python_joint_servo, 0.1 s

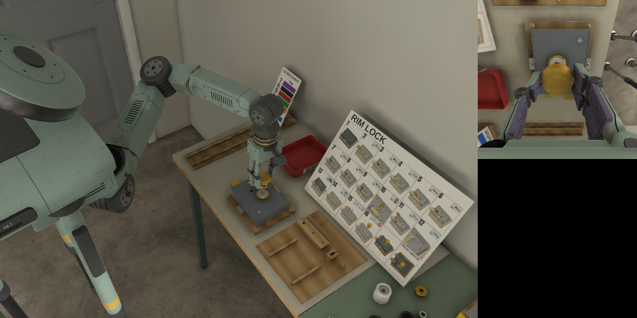R joints -36 111 78 111 66 93 18, 618 -179 139, -1 0 -100, -99 11 1, 45. Torso joints 546. Base. Camera 21 -814 1106, 43 55 -72, 77 -63 -1
arm.servo_j([-0.622, 1.935, 1.353, 1.940, 1.144, 1.631, 0.308])
arm.gripper.move(0.045)
torso.move(0.546)
base.move(0.000, 0.000, 0.000)

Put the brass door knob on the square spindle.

arm.servo_j([-0.624, 1.930, 1.360, 1.944, 1.151, 1.626, 0.307])
arm.gripper.move(0.035)
